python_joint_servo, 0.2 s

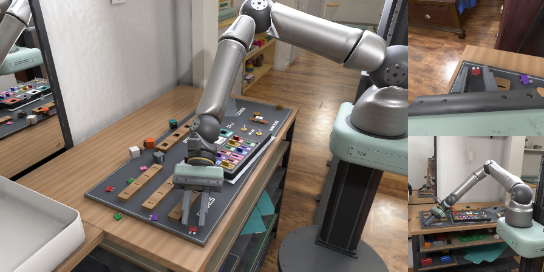R joints 89 70 50 106 41 16 52, 520 -322 29, 78 28 -56, 34 -94 0, 26. Torso joints 481. Base. Camera 948 -71 521, -77 -41 -49, -47 88 0
arm.servo_j([1.560, 1.217, 0.871, 1.843, 0.719, 0.271, 0.909])
arm.gripper.move(0.026)
torso.move(0.481)
base.move(0.000, 0.000, 0.000)

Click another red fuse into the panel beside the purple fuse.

arm.servo_j([1.561, 1.226, 0.870, 1.842, 0.717, 0.266, 0.903])
